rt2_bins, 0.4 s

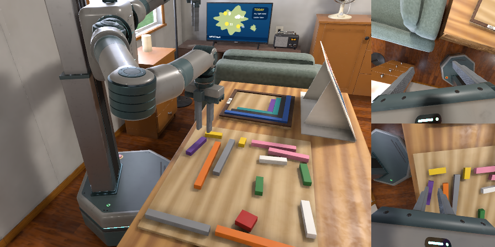R 386 -376 83, 0 0 -100, 80 -61 0, 30. L 432 359 293, 0 0 -100, 0 -100 0, 128. Base. Camera 276 -1203 595, 5 86 -51, 100 -7 -3

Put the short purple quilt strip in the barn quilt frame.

0 112 116 126 128 128 125 195 128 128 128 128 128 128 0 128 128 128
